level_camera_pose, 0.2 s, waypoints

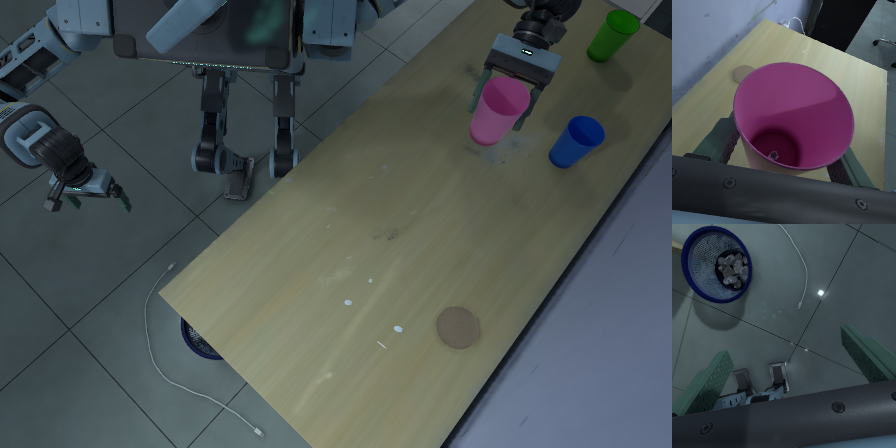R -516 984 460, 1 99 -11, -100 1 6, 110. L 306 638 486, -37 55 -75, -90 0 44, 72. Camera 1656, 4 92 39, 100 -4 0
R371746365501599489400501506110 L576660372463555425410500544072

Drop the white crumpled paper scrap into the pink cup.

R371756365500599489400501506110 L576670372463554425411500545071
